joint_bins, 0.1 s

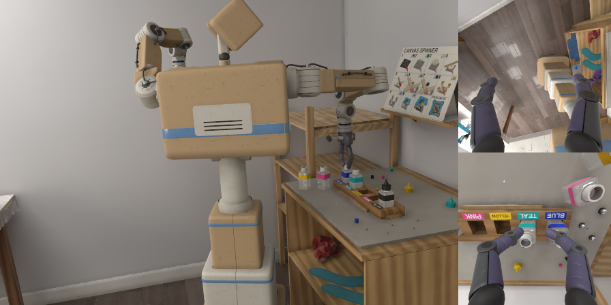R joints 83 62 -100 96 -74 -6 106, 349 -440 147, -1 -1 -100, 96 30 -1, 36, tips 0 -27 146, 0 26 146. L joints 138 13 -142 72 -72 55 -134, 455 279 451, 0 0 -100, 0 -100 0, 126, tips 0 75 146, 0 -74 147. Torso joints 627. Base. Camera -1441 -236 679, 96 16 -24, 15 -99 -8

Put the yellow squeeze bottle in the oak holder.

139 114 117 130 130 132 120 75 128 128 128 128 128 128 128 127 127 127 128 129 127 255 128 128 128 128 128 128 127 128 128 128
